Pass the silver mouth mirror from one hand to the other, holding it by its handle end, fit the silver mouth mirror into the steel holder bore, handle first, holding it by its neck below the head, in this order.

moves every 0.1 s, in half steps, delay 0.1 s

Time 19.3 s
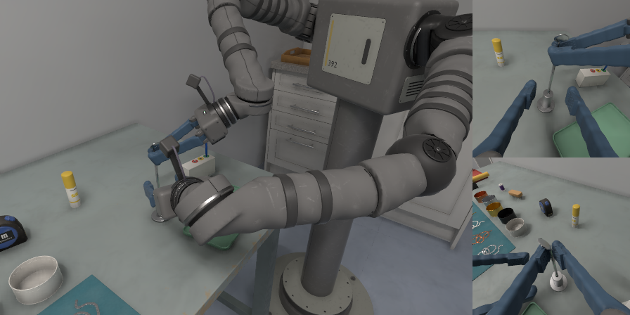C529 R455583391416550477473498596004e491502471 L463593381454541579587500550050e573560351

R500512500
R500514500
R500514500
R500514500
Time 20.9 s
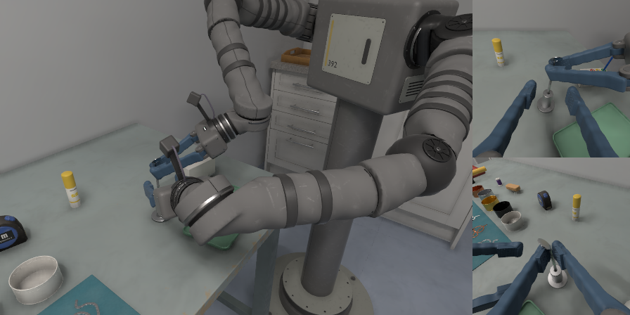C529 R455592391416550477473498596004e490509469 L463593381454541579587500550050e573560351

R500506500
R500506500
R500506500
hold
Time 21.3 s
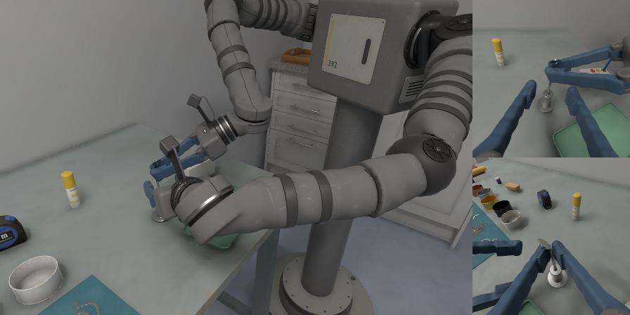C529 R455593391416550477473498596004e490509469 L463593381454541579587500550050e573560351

R500500500
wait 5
R500500500500500500540
R500500502500500500540
R500500502500500498540
R500500500500500498540
R500500500500500500540
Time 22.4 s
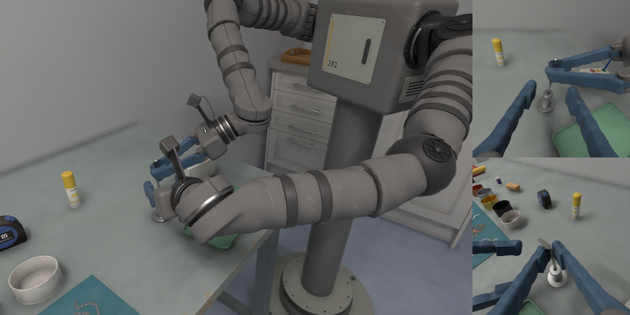C529 R455593391417550477473499596019e490509470 L463593381454541579587500550050e573560351

R502500500500500500531
hold
hold
R502502498
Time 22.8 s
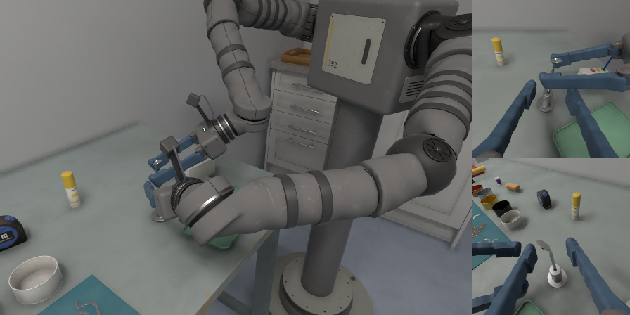C529 R455592391417550477473499596050e490509470 L463593381455541579587500550051e573559351

hold
R506500499 L500498498
R519492504 L503494494
R535482508 L508490485
R560468515 L513486474
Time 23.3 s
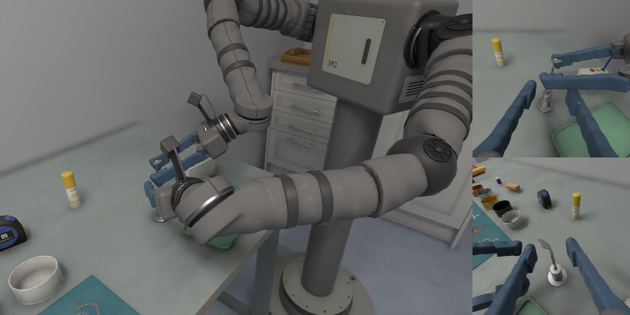C529 R457591391417550477473499596050e491508470 L464592380455541579587500549052e574559351

R577458523 L516482468
R590452525 L516482464
R580450524 L518486468
R563460518 L515488474
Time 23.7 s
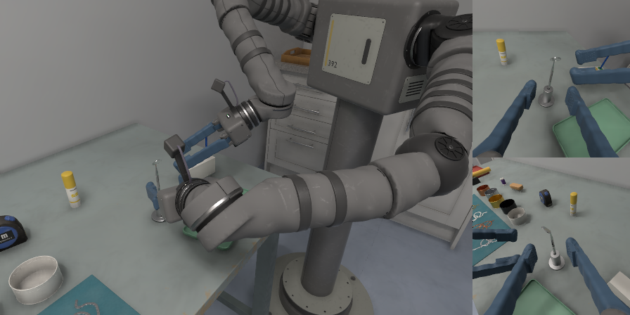C529 R470584395417550476472499596050e493501469 L466589375454541579587501550050e575558349

R542472513 L512490480
R523486507 L507494489
hold
hold
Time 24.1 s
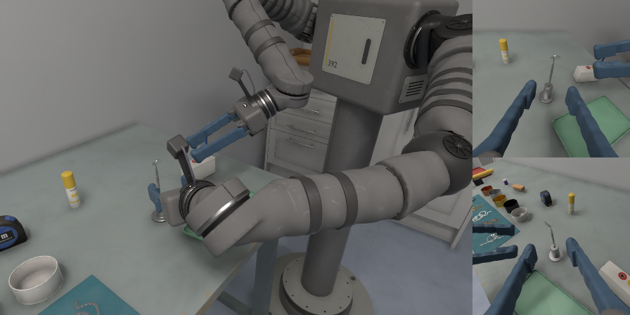C529 R477580397417550477472499596050e497495467 L468588372454541579587500550050e577556347

hold
hold
hold
hold
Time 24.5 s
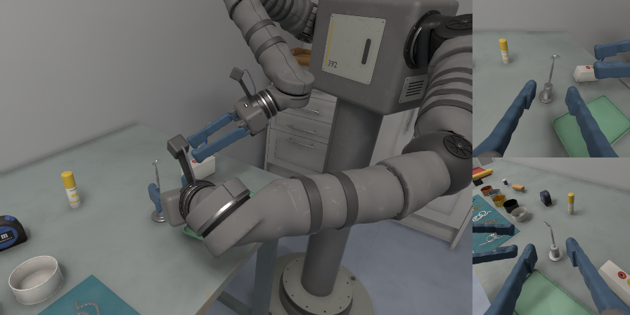C529 R477580397417550477473499596050e497495467 L468588372454541579587500550050e577556347

hold
hold
hold
hold
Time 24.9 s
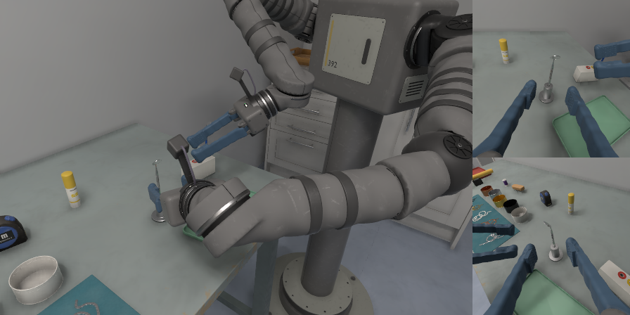C529 R477580397417550477473499596050e497495467 L468588372454541579587500550050e577556347

done
